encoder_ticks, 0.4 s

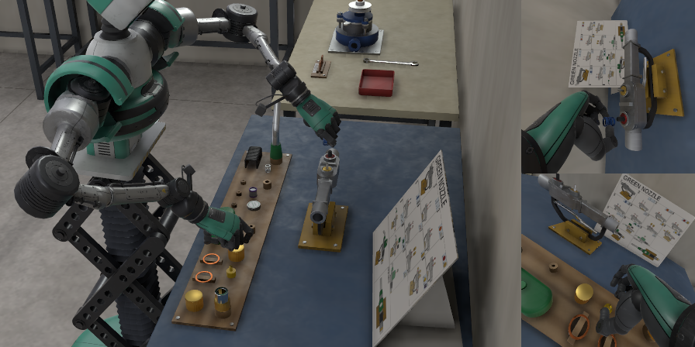R joints 69 86 -110 139 12 -39 86, 324 -197 882, 1 21 -98, 99 13 3, 28, tips 16 17 106, 16 76 107, 6 44 74, -10 40 66, -21 39 60. L joints 78 54 -87 116 38 -57 18, 523 137 997, 38 32 -87, -66 75 -1, 5, tips 18 -32 106, 19 -59 108, 6 -45 64, -10 -42 57, -22 -42 52. Torso joints 329. Base. Camera 731 -1568 1969, -19 83 -53, 98 21 -3
2833,3022,800,3630,2185,1599,3022,28,16,17,106,16,76,107,6,44,74,-10,40,66,-21,39,60,2937,2661,1054,3372,2486,1402,2248,5,18,-32,106,19,-59,108,6,-45,64,-10,-42,57,-22,-42,52,329,0,0,2048

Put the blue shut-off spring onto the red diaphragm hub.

2762,3114,748,3611,1991,1691,3170,28,16,17,106,16,77,107,7,43,74,-10,40,66,-21,39,60,2929,2652,1048,3338,2500,1456,2200,1,18,-33,105,19,-55,107,6,-45,64,-11,-42,57,-21,-42,52,329,0,0,2048
